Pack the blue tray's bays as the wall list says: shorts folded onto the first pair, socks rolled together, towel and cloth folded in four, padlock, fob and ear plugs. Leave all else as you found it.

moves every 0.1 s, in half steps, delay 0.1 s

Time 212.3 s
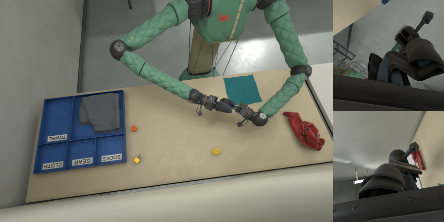C568 R584737345590501457500600502004e429699429 L582747361414501551474413458004e721754421

hold
L502502504502500500522
hold
hold
hold
hold
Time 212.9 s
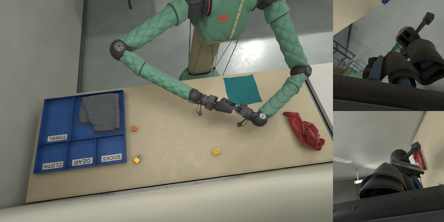C568 R583736344590500457501600502004e429699429 L582748361414500551474414457026e721754421

hold
hold
L520500497
L542502488500500498500e510492502
L563504482502500498500e520486503
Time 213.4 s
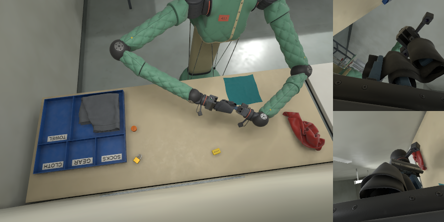C568 R583737345590500457501600502004e429699429 L585748361414500551474414457026e722754422

Re511494486 L573504477504500498500
L571502477506500496500
L563498476508500494500
L553494478514500487500
L547490478521498479500
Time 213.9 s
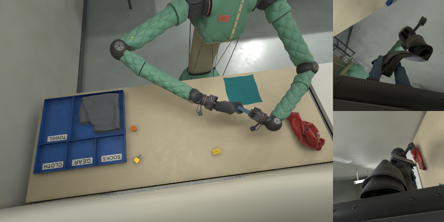C568 R584736345590500457501600502004e429698429 L603749354414501551470418452026e730751424

L545486478523498477500
L539484481523498479500e505458484
L537482479525498477500
L533480479523498477500
L527480479521498475500
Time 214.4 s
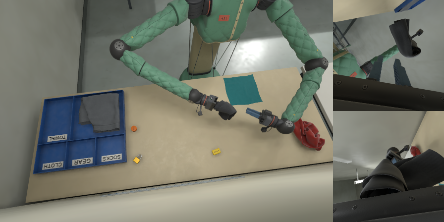C568 R583737345590500457501600502004e429698429 L614746347414508550456439434026e735739423

L525478479519494473500
L525478479519494473500
R504496504 L525478479519494475500
L523476479519492475500
L521472479519492473500
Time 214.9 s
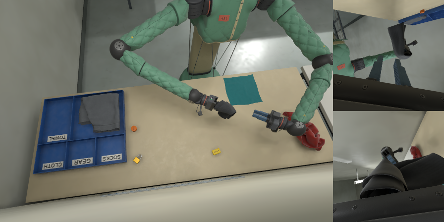C568 R583737345590500457501600502004e429698429 L620741340415519549448465422026e738727420

L519470481519494473500e487446476
L517468481517494473500
L513470482515494475500
L509474486515496479500
L508480490511496486500
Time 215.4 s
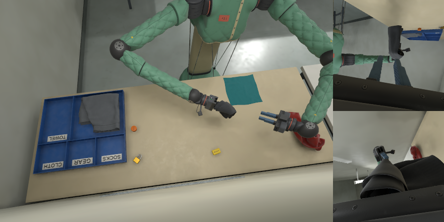C568 R583737345590500457501600502004e429698429 L625733334418532548447493415026e738713417

L506486494506496490500
L504492500504498494500
hold
L500496502
hold
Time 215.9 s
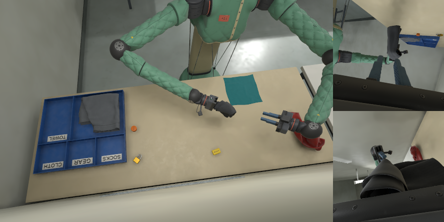C568 R584737345590500457501600502004e429698429 L625731333419535548449501414026e737708415

hold
hold
hold
hold
hold
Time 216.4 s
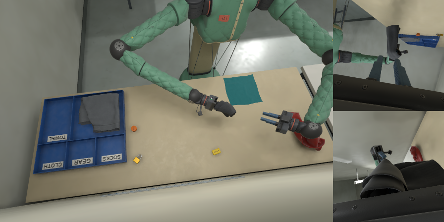C568 R583737344590500457501600502004e429698429 L625731333419535548449500414026e737708415

hold
hold
hold
hold
hold
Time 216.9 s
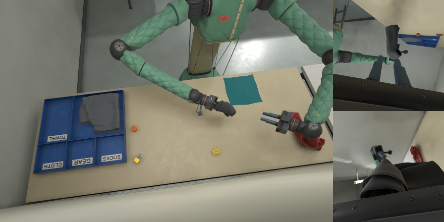C568 R583737344590500457501600502004e429698429 L625731333419535548449500414026e737708415

hold
hold
hold
hold
hold
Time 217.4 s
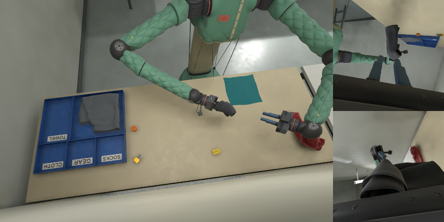C568 R583737344590500457501600502004e429698429 L625731333419535548449500414026e737708415

hold
hold
hold
hold
hold
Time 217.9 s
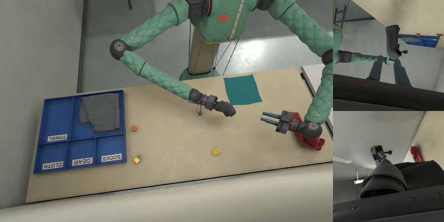C568 R583737345590500457501600502004e429698429 L625731333419535548449500414026e737708415

hold
hold
hold
hold
hold
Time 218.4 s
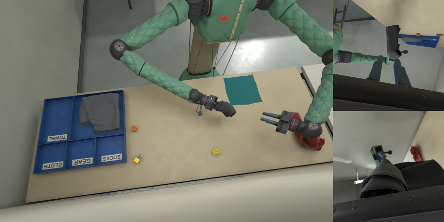C568 R583737344590500457501600502004e429698429 L625731333419535548449500414026e737708415

hold
R504492504498500494500
R504488504493500486500
R504484502489500478500
R502478502487500472500
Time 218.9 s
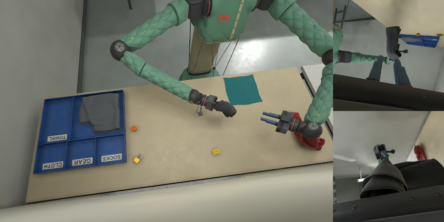C568 R584735345590492457508600498004e430699429 L625731333419535548449500414026e737708415

R502476502487500470500
R502476504487502468500
R502478504485502471500
R502478502485500471500e529528469
R502478502487500472500
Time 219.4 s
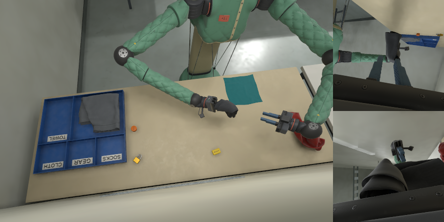C568 R584730344584463460534593486004e433707426 L625731333419535548449500414026e737708415

R502482504489500476500
R500486504491500482500
R500490504493500486500
hold
hold
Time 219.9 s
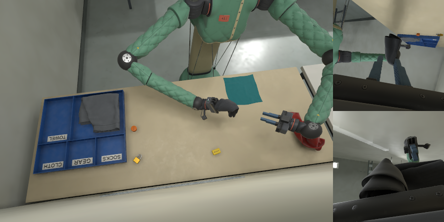C568 R583727345576446464550584479004e437712421 L625731333419535548449500414026e737708415

R502496502
hold
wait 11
R502496504514490491500
R502496504527478485500
R502496502533474483500
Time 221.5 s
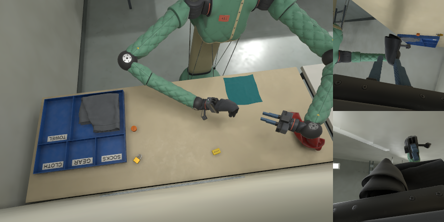C568 R583727345576446464552584484004e437712421 L625731333419535548449500414026e737708415

R502496502533476483500e511494486
R502496504533476483500
R504496504533476485500
R502498502533476485500
R502496502533476483500
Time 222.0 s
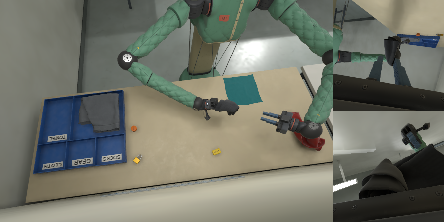C568 R584727345576445464564573524004e438711420 L625731333419535548449500414026e737708415

R502496502535474483500e511494486
R502496504535474485500
R502496504535476485500
R502496502533476483500 L502496504
R502498502533476483500
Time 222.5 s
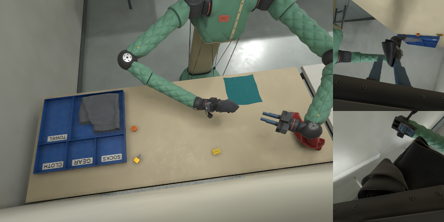C568 R583726345576446464564549560004e438709420 L625731333419535548449500414026e737708415

R502498502535474483500e513498486
R502496504533476483500
R502496504531478485500
R502498504520486491500
hold
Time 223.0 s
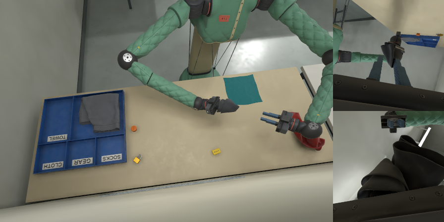C568 R583727345575445463552516584004e438708419 L625731333419535548449500414026e737708415

hold
hold
hold
hold
R502496502
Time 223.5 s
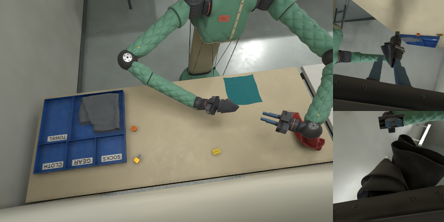C568 R583727345575445463551513585004e438708419 L625731333419535548449500414026e737708415

hold
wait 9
R502498504504498506500 L492490504496500496540
R502498504506498512500 L478482505494498488540
R502494504509500518500e494470502 L464474505489496482540
R502494502513500524500 L456470506487494478540
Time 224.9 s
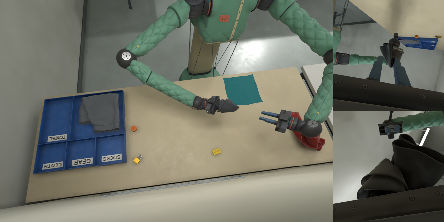C568 R584727345579451462550513586004e437707420 L622729333421541546450501413036e736706414

R502496502513500526500 L454466506487494476538
R502498504513500526500 L456466506487494476500e469442475
R502498502513500524500 L462468503487494478500
R504496502511498522500 L466472505489494480500
R504498502509498518500 L474480505491496486500
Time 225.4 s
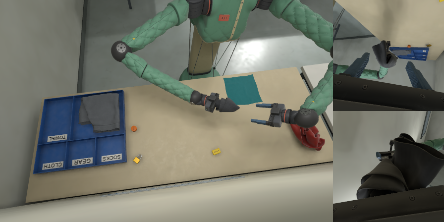C568 R584727345587475458547514587004e432697425 L609721334430562536455500411085e732690411

R502496502504500512500 L484484503494498490500
R502496504502500506500 L492490502
R502496504
hold
hold
hold
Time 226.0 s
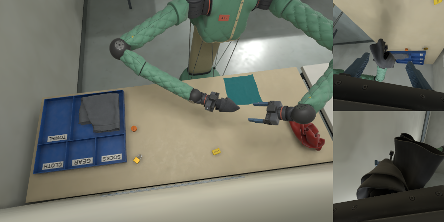C568 R584726344589483457545515588004e431694427 L606719334434567533456500410085e729684409

hold
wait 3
L492496510498500494519
L483496517493500486500
L469496525489500478500
L463498529487500474500e461450485
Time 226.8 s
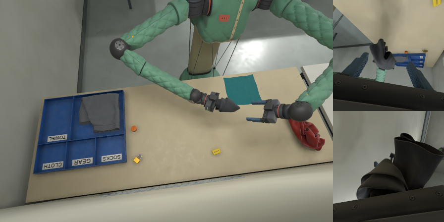C568 R584727344589482457545515588004e430694427 L603719336438573530456500410100e728681409

L463498529487500472500e455442486
L467498527487500472500
L469498523485500471500
L473500521485500471500
L475498519485500473500
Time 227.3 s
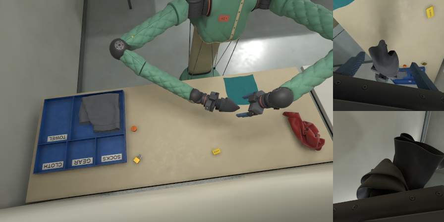C568 R583726345589482457545515588004e430695427 L592719343460590520456500410104e718664407

L477498515487500472500
L478500513487500472500
L480504511487500474500
L482522509487500476500
L484544507489500478500e439490482
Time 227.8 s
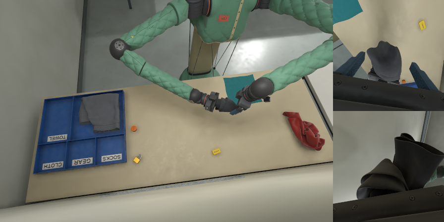C568 R583726345589482457545515588004e431695427 L586721346485599508456501410104e705649405

L488554504491500482500e441500480
L492556504491500486500
L494546504494500488500
L498530504496500492500
L500514504
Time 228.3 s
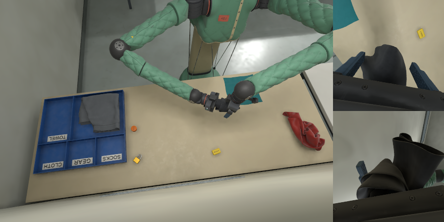C568 R583727344589482457545515588004e431695427 L582735346499600501457501410104e693646402

hold
L502496502500500500500
hold
hold
L502498504500500500497
hold
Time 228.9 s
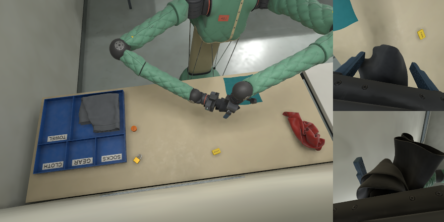C568 R583726345589482457545515588004e431695427 L582737346500600500456501410104e692647402

L502496502
L502496502500500500497
hold
L502496504498500500497
hold
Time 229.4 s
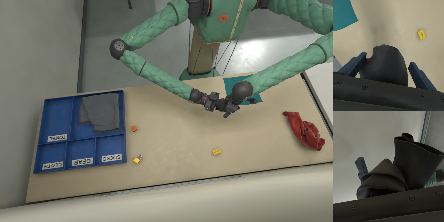C568 R583726345589482457545515588004e431695427 L582737346501600501456501410098e692647402

L502496502500500500497
hold
L502498502500500500497
hold
L502496504500500500497
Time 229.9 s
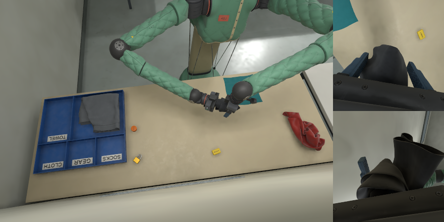C568 R583726345589482457545515588004e431695427 L582737346501600500456500410089e692647402

hold
L502496504500500500497
hold
L502498502500500500497
hold
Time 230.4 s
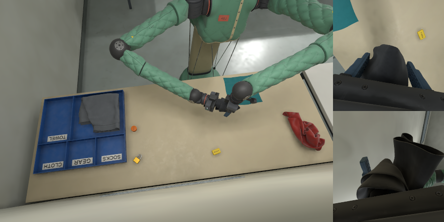C568 R583726345589482457545515588004e431695427 L582737346501600500456501410083e692647402

L502498502500500500497
hold
L500496504498500500497
hold
L502496504500500500497
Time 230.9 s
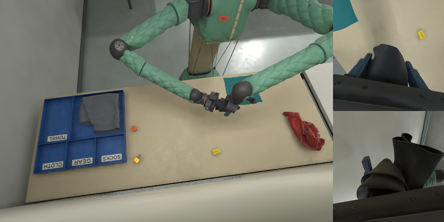C568 R583727344589482457545515588004e431695427 L582737346501600500456500410074e691647402

hold
L502498502500500502497
hold
L502496502500500500497
hold
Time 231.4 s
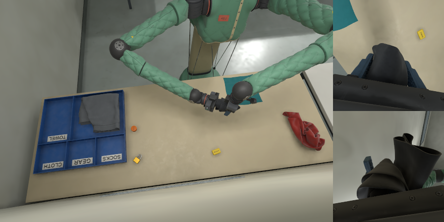C568 R583727345589482457545515588004e431695427 L582737346500600500456500410068e692647402

L502496504500500500497
hold
L502498502500500500497
L502498502
L502496504500500500497
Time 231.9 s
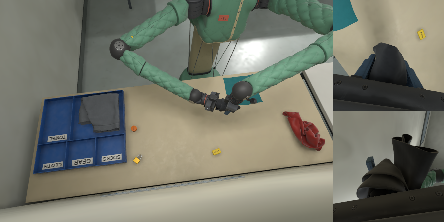C568 R583726345589482457545515588004e431695427 L582737346501600500456501410060e691647402

L502496504
hold
L502498502500500500497
hold
hold
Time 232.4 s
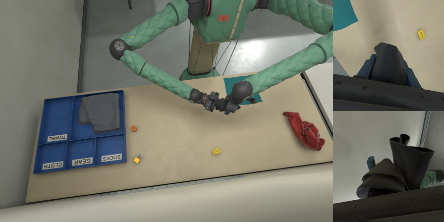C568 R584726345589482457545515588004e431695427 L582737346501600500456501410054e691647401

hold
hold
hold
hold
L502496504
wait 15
R502498502500500500510 L504498504498500500506
R502498502500500500508
L502496504
R502496504
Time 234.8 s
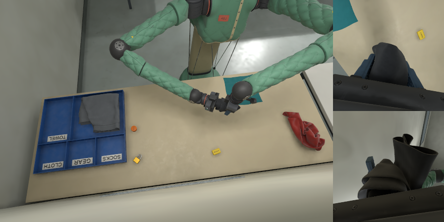C568 R584727345589482457545515588011e431695427 L582737346501600500456500410061e692647402

hold
hold
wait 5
R498498504
R494498506
R488500508
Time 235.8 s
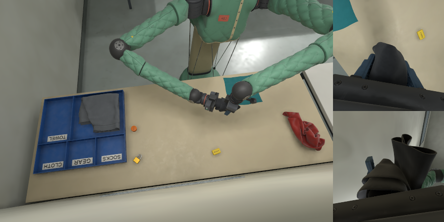C568 R583727345589482458545515588011e430695427 L582737346501600500456500410061e691647402

R484500511
R486500511
R488500510 L502496502500500500497
R492498508 L502498502500500502496
R496498506 L502498504500500502509
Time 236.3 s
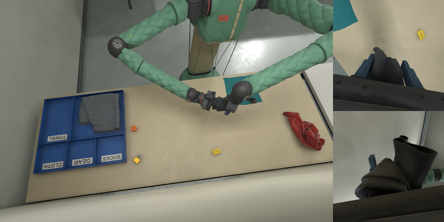C568 R579728347589482457545515588012e428695431 L582737346501600500456500410060e691647402

R500498504 L504496502500500500497
L502496502
hold
L502496504500500500497
L502496504
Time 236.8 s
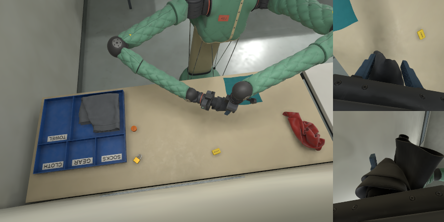C568 R578728347589482457545515588012e427695432 L582737346501600500456500410059e692647402

hold
hold
L502498502500500500497
hold
L502496502500500500497
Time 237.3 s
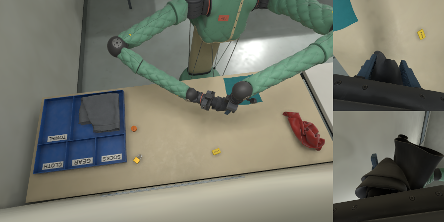C568 R578728347589482457545515588012e427695432 L582737346501600500456501410053e692647402

hold
L502496504500500500497
hold
L502498504498500500497
R504496502500502500507 L502498504498500500518
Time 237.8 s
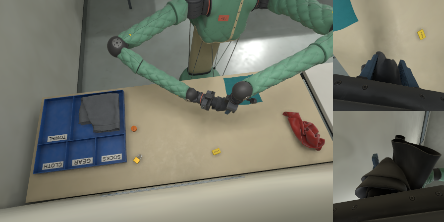C568 R578728347589482458545515588011e427695432 L582737346501600500456501410045e692647401

R508494500
R512494496
R516494495
R516496497
R514496497
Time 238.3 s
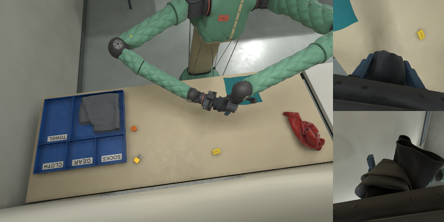C568 R581727346588482457546515588017e428695430 L582737346501600500456500410066e692647402

R512494498
hold
L500496504
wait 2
R506496502500498500497
hold
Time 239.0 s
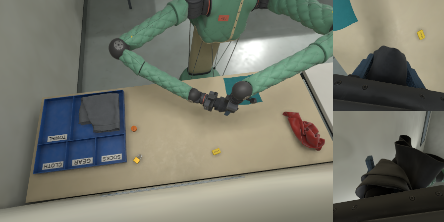C568 R582727345588482457546515588017e429696429 L582737346501600500457500410066e692647402

hold
R504496504498500500496
Re510496488
R502496504500500500497
hold
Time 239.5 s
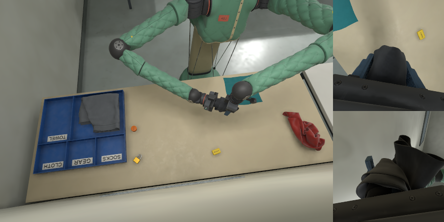C568 R582727345589482458545515588013e430695428 L582737346501600500456500410066e691647402

R502498502500500500497
hold
R504498504500500500504
hold
hold
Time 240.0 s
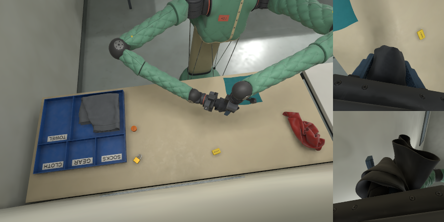C568 R582727345589482458545515588005e430695428 L582737346501600500456500410066e691647402

hold
R502496502
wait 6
L502496502500500500497
L502496502500500500509
L502498504500500500497
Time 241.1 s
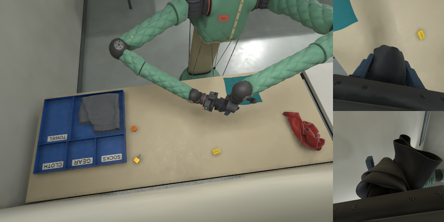C568 R582727345589482458545515588008e430695428 L582737346501600500456500410063e691647402

L502498504
hold
L502496502500500502497
hold
L502496504500500500497
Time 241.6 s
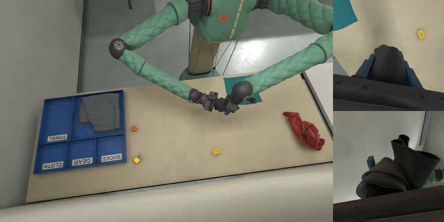C568 R582727345589482458545515588008e430695428 L582737346500600500456500410059e692647402

L502496504
L502498504500500500497
hold
hold
hold
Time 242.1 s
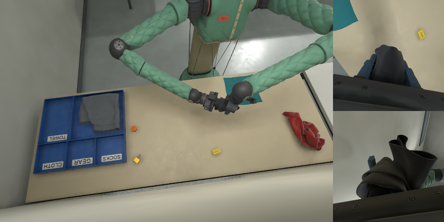C568 R582727345589482458545515588007e430695428 L582737346501600500456500410054e692647401

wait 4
L502496500
L500496498
L500496498500500500497
L500496496500500500496
hold
hold
